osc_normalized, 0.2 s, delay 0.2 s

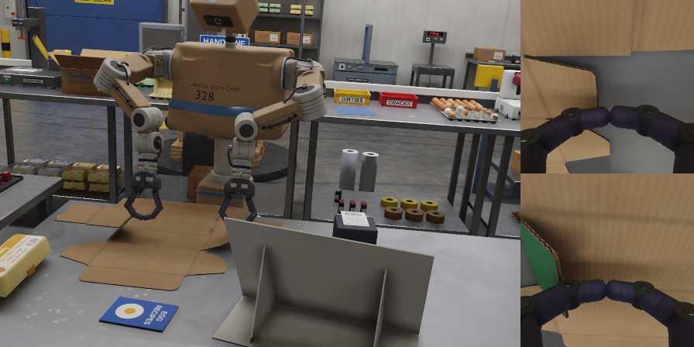R 490 -129 50, 33 5 -94, -13 99 1, 0, tips 0 -8 130, 0 6 131. L 454 147 51, 34 2 -94, -11 99 -2, 0, tips 0 10 130, 0 -5 131. Base. Camera 1921 478 693, -94 -17 -30, -20 98 6

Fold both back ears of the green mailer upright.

[0.007, -0.001, -0.004, 0.000, 0.000, 0.000, 1.00, 0.000, 0.000, 0.000, 0.000, 0.000, 0.000, 0.000, 0.000, 0.000, 0.000, 0.000, 0.000, 1.00, 0.000, 0.013, -0.009, 0.000, 0.020, -0.009, 0.000, 0.000, 0.000]
